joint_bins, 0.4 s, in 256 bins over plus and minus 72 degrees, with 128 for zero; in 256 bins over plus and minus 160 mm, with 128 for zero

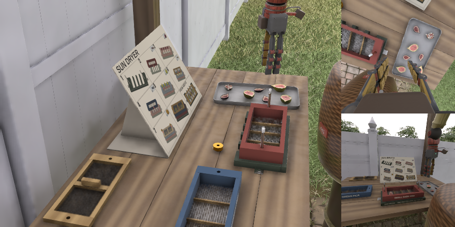R joints 24 -7 31 126 -6 28 -24, 347 -157 167, 1 -6 -100, 9 -99 6, 57. Torso joints 283. Camera 737 1114 672, -4 -88 -47, -100 6 -2

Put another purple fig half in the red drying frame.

140 142 140 119 119 111 144 110 128
